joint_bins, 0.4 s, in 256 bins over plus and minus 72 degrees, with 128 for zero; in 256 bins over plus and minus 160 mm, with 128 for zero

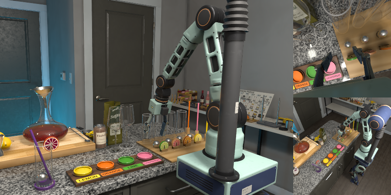R joints 9 12 11 131 -7 23 11, 447 5 1019, 26 0 -97, -6 -100 -1, 82. Torso joints 424. Base. Camera -521 728 1397, 81 -56 -16, -57 -82 2

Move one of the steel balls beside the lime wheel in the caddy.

140 135 133 126 127 123 119 151 128 128 128 128
